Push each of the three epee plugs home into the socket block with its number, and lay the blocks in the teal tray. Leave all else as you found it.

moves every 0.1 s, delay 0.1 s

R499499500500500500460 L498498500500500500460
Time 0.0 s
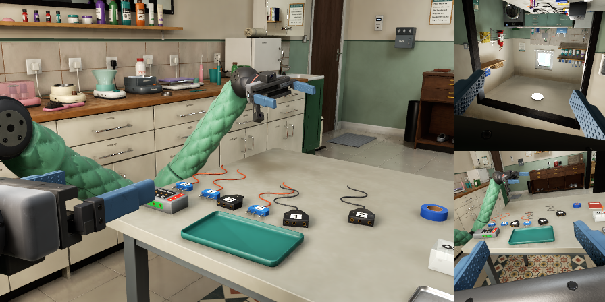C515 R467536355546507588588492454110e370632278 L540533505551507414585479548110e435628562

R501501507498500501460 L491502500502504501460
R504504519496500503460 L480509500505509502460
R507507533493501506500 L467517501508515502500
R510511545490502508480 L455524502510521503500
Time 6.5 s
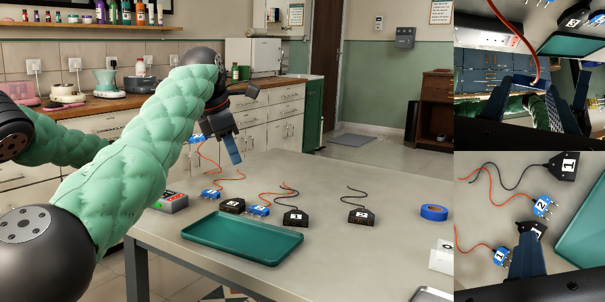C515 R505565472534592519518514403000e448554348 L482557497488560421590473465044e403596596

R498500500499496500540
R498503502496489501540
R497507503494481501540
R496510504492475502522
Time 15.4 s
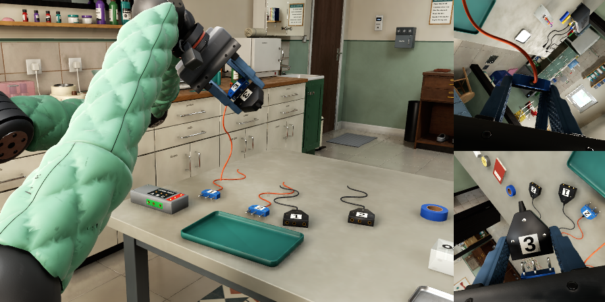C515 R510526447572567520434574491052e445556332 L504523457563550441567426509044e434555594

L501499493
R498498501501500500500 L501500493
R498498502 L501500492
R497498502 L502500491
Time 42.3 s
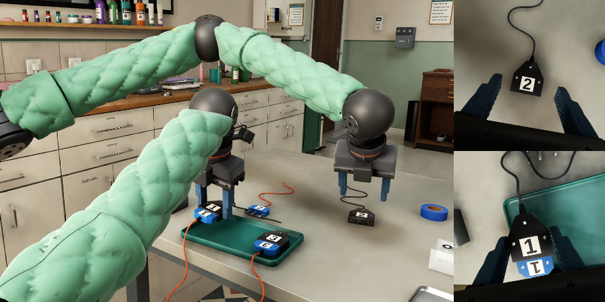C515 R493584451501596527582515444052e442564326 L571578459519586547592500462069e485498531

hold
hold
hold
hold
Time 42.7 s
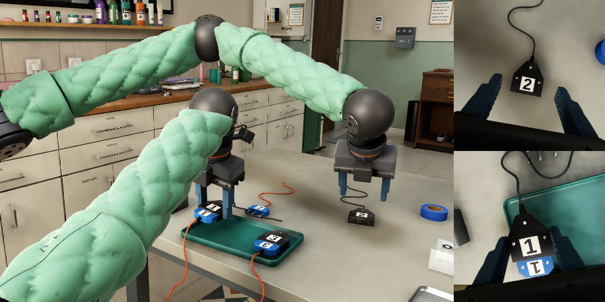C515 R493584451501596527582515444052e442564326 L571578459519586547592500462069e485498531

hold
hold
hold
hold
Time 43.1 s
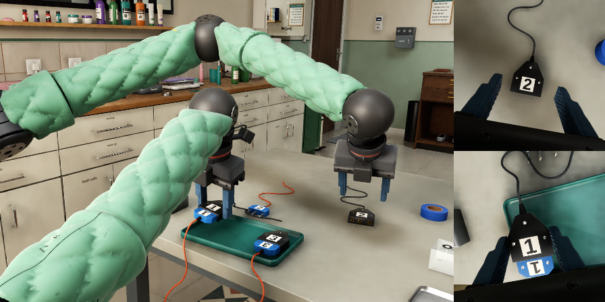C515 R493584451501596527582515444052e442564326 L571578459519586547592500462069e485498531

hold
hold
hold
hold
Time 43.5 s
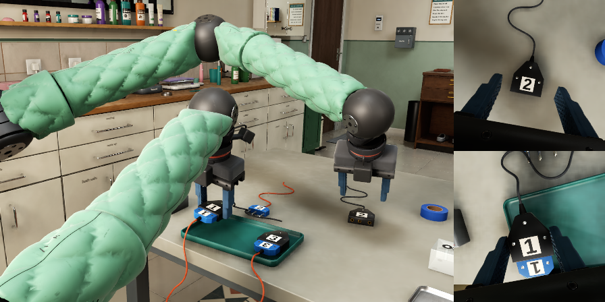C515 R493584451501596527582515444052e442564326 L571578459519586547592500462069e485498531

hold
hold
hold
hold
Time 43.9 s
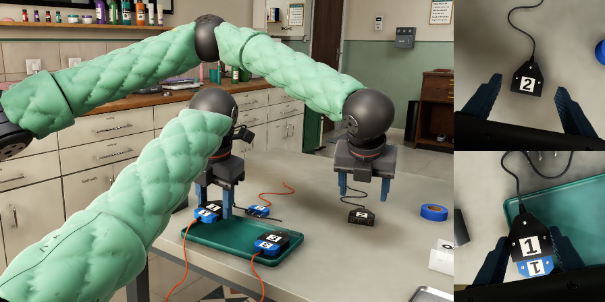C515 R493584451501596527582515444052e442564326 L571578459519586547592500462069e485498531

hold
R499502499 L500505502e504498490
R499506499 L501513505e504495488
R499508499 L502518507e505502491
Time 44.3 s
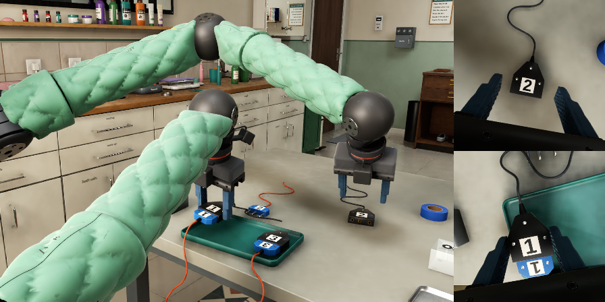C515 R493585450501596527582515444052e442564326 L571580460519586547592500462069e485497531

R499507500499499499500 L502520507
R499507500 L501520506500499500500
R499505500 L500514504
R498504499 L499508501
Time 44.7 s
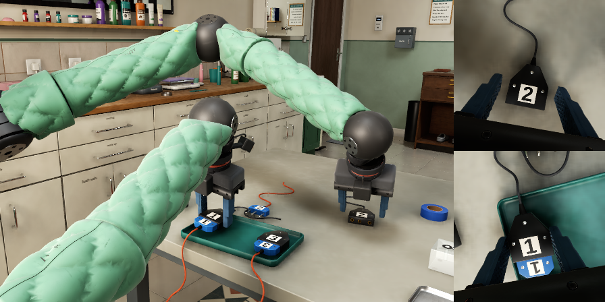C515 R494589450501597526582514445052e441566326 L572590463518586547593501463069e485498530

R498502499500500500510 L498503500500500499460
R499500499500500500505 L498500500500500499460
R499499500 L499498500500500500460
L499498499500500500460
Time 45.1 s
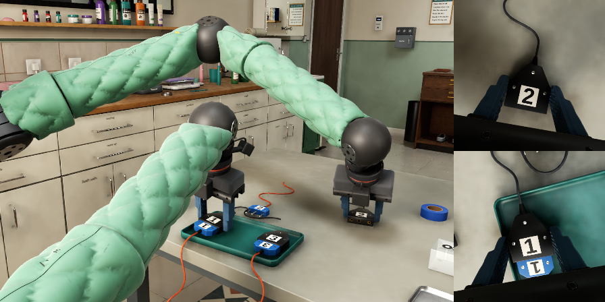C515 R494590450501597526582514445061e441567325 L572592463519586547593500463052e486499530

L499498499500500500490
L498498500500500500490
L498498500500500500490
hold
R499496500 L499496500
R499486500 L499486500
